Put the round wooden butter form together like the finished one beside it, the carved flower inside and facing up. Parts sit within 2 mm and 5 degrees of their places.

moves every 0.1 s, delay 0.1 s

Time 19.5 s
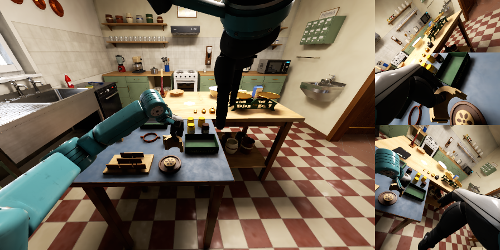C531 R517524306500600500537500593096t515488623i521606624m504606625e574496257 L485585364501600500463500407007t515466624i524444625m506444625e413566314

L484523503500484501500
L491525502500486500500
L496522501500492500500
L499515500500497500500
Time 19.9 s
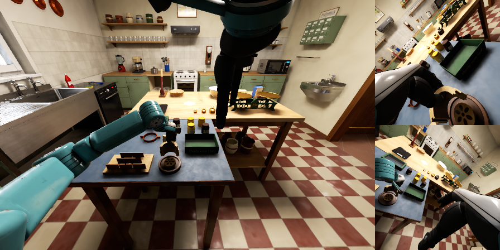C531 R517524306500600500537500593096t515488623i521606624m504606625e573496257 L480594365501600500482500402007t515466624i524444625m506444625e411569312

L500507500
hold
L500500500
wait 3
L500500500
hold
hold
L500504500500500502500
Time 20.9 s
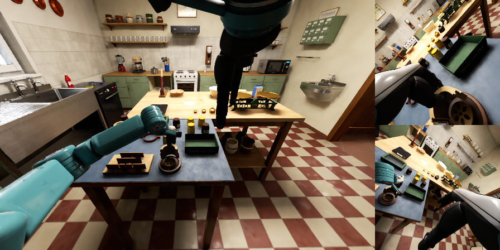C531 R517524306500600500537500593096t515488623i521606624m504606625e574496257 L480596365500600500482500402007t515466624i524444625m506444625e411570311

L499507499500500503500
L500509498500500503500
L501508497500500502500
L501505496
